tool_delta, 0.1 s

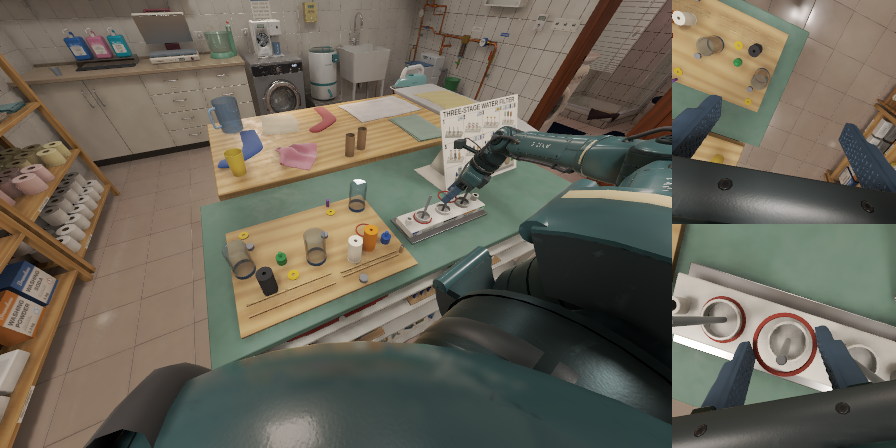R 361 455 576, -29 94 21, 57 -1 82, 57. L -242 -6 222, 0 100 0, -82 0 -57, 110. Base. Head -34 46. Camera 563, 0 72 70, 100 0 0

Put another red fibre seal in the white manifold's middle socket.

R488499520500507500496 L500500500 B500500500 E501499
